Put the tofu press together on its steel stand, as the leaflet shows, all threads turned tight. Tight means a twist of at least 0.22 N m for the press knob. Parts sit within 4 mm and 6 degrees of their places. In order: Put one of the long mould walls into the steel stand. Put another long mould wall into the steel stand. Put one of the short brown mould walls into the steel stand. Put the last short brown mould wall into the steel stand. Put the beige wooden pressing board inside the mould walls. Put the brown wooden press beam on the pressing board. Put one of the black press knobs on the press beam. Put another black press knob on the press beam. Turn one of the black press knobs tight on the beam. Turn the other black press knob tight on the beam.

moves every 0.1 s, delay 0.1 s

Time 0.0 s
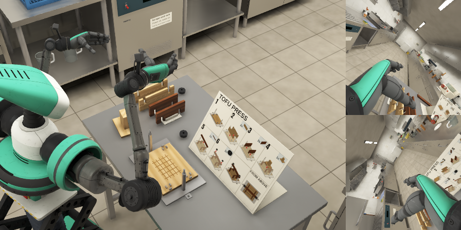C544 R487713546493505600596526506096t515488623i521606624m504606625r487607622l472604602e478759432 L418771643591515460459505409096t515512623i521394624m504394625r487393622l472396602e341833592

hold
B498499495
B492496481
B485493463
L500497495 B479491448
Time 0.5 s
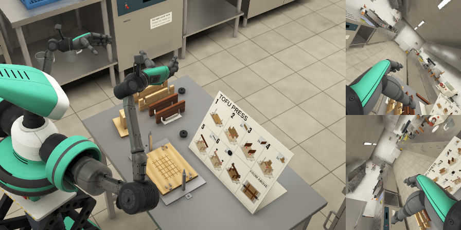C544 R489714541496505600596526502096t515488623i521606624m504606625r487607622l472604602e476759428 L423772640589515457456505410096t515512623i521394624m504394625r487393622l472396602e342833591

B475489438
B473488435
B475489439
B479491449
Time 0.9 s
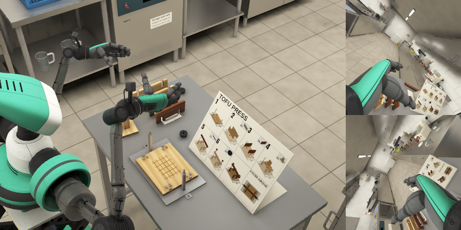C544 R491713505514504599595526485096t515488623i521606624m504606625r487607622l472604602e459759400 L445771615580515442440505420096t515512623i521394624m504394625r487393622l472396602e356833583

B486494463
B493497480
hold
hold
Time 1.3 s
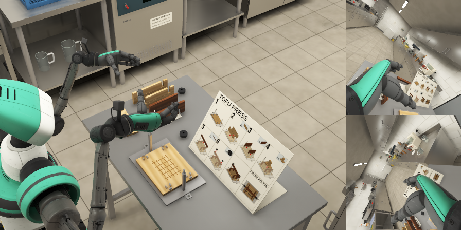C544 R489713488523504597594526476096t515488623i521606624m504606625r487607622l472604602e446759384 L453770602574515435433506426096t515512623i521394624m504394625r487393622l472396602e364833577

hold
hold
hold
hold
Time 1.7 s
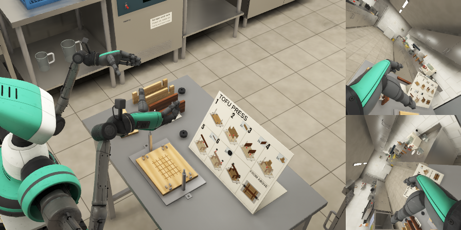C544 R490713489523505597594526476096t515488623i521606624m504606625r487607622l472604602e446759384 L454771603574515435433505426096t515512623i521394624m504394625r487393622l472396602e364833578

hold
hold
hold
hold
